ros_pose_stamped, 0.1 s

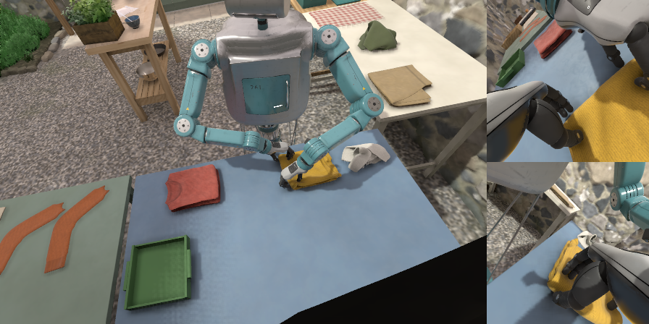R 306 57 31, -3 15 -99, -17 97 16, 36, tips 15 21 124, 21 72 126, 4 73 125. L 440 90 32, -4 15 -99, -23 96 16, 37, tips 15 -21 124, 21 -73 125, 4 -73 125. Base. Camera 996 -8 938, -60 -11 -80, -2 99 -12
right_pose: {position: {x: 0.3061, y: 0.0567, z: 0.0313}, orientation: {x: 0.088, y: -0.993, z: -0.079, w: 0.010}}
right_gripper: {position: 0.0362}
right_thumb: {thumb_x: 0.0154, thumb_y: 0.0214, thumb_z: 0.1244}
right_index: {index_x: 0.0210, index_y: 0.0722, index_z: 0.1257}
right_middle: {middle_x: 0.0040, middle_y: 0.0730, middle_z: 0.1252}
left_pose: {position: {x: 0.4402, y: 0.0900, z: 0.0322}, orientation: {x: 0.116, y: -0.990, z: -0.078, w: 0.010}}
left_gripper: {position: 0.0371}
left_thumb: {thumb_x: 0.0151, thumb_y: -0.0206, thumb_z: 0.1242}
left_index: {index_x: 0.0210, index_y: -0.0727, index_z: 0.1253}
left_middle: {middle_x: 0.0041, middle_y: -0.0728, middle_z: 0.1248}
base: {forward: 0.0000, left: 0.0000, turn_left: 0.000}

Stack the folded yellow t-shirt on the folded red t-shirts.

right_pose: {position: {x: 0.3062, y: 0.0567, z: 0.0260}, orientation: {x: 0.088, y: -0.993, z: -0.079, w: 0.009}}
right_gripper: {position: 0.0366}
right_thumb: {thumb_x: 0.0155, thumb_y: 0.0210, thumb_z: 0.1245}
right_index: {index_x: 0.0209, index_y: 0.0724, index_z: 0.1257}
right_middle: {middle_x: 0.0041, middle_y: 0.0731, middle_z: 0.1252}
left_pose: {position: {x: 0.4403, y: 0.0901, z: 0.0270}, orientation: {x: 0.115, y: -0.990, z: -0.076, w: 0.009}}
left_gripper: {position: 0.0376}
left_thumb: {thumb_x: 0.0152, thumb_y: -0.0205, thumb_z: 0.1242}
left_index: {index_x: 0.0210, index_y: -0.0728, index_z: 0.1253}
base: {forward: 0.0000, left: 0.0001, turn_left: 0.000}
